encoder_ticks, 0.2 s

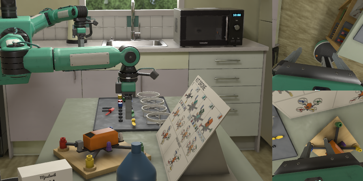R joints 79 89 -78 85 -91 92 9, 465 -696 920, -1 0 -100, -23 -97 1, 45. L joints 108 65 -90 130 106 -97 66, 417 276 1023, 0 0 -100, 0 -100 0, 110. Torso joints 562. Base. Camera 158 -2013 1341, 24 94 -24, 97 -25 -1
2948,3061,1164,3017,1018,3092,2156,45,3276,2787,1022,3527,3256,941,2800,110,562,0,0,2048

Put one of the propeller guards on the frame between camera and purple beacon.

2952,3008,1164,3028,1012,3093,2127,45,3273,2788,1020,3528,3253,944,2800,110,565,0,0,2048
